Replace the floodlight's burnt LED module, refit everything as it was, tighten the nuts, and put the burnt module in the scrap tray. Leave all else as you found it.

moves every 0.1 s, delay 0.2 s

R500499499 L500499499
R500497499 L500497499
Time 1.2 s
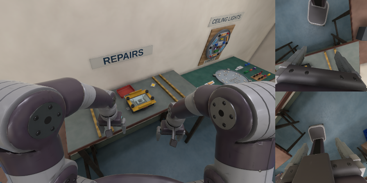C543 R539653322500600499600500496094e544539281 L470641327500600499400500503094e457536277

R500490499e500491500 L500490499e500491500
R500482499e500482500 L500482499e500482500
R500476499e500478499 L500476499e500478499
R500475499e500478497 L500475499e499479497
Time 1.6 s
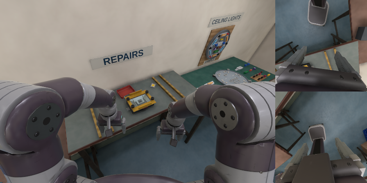C543 R539652322500600499600500496094e544540280 L470640327500600499400500503094e457537277

R500478499e500480499 L500478499e500480499
R500480499e500481500 L500480499e500480500
R500482499e500481502 L500482499e500480501
R500488499e499483506 L500488499e501483504
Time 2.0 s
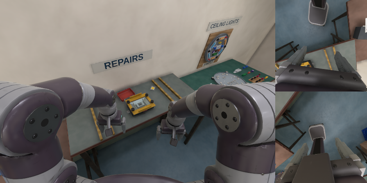C543 R539651322500600499600500496094e544540280 L470639327500600499400500503094e457537276

Le501491504
hold
hold
hold
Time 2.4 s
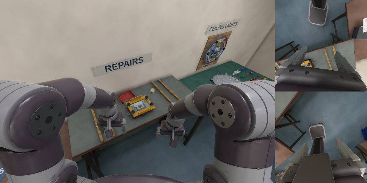C543 R539653322500600499600500496094e544539282 L470641327500600499400500503094e457536278

hold
B500499501
B502494506
L500499499 B505487513
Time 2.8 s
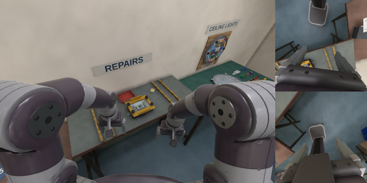C543 R539653322500600499600500496094e544539281 L470641327500600499400500503094e457536278

B508480521
B512473528
R504500501 B515466535
B517459541
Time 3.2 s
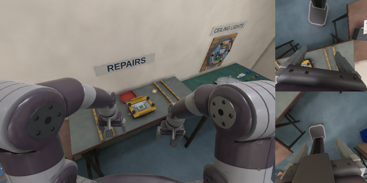C543 R539653322500600499600500496094e546539282 L471641327501600499400501503094e459536278

B519454547
B522450552
B524446556
B526442560
